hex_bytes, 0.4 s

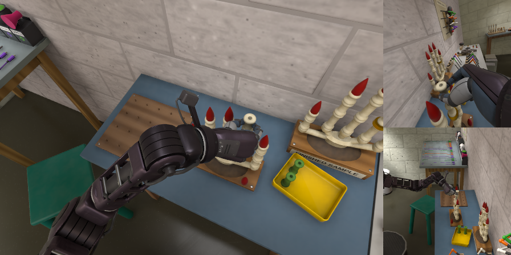R 84 417 247, 37 57 73, 89 0 -45, 5, tips 13 26 104, 13 50 105, 6 38 53, -9 35 47, -18 35 43. Base. Camera 672, -7 86 51, 100 8 0

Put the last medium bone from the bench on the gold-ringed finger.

71D8018A8800800800FFF800800800800800800800800800800800800800800800800800800
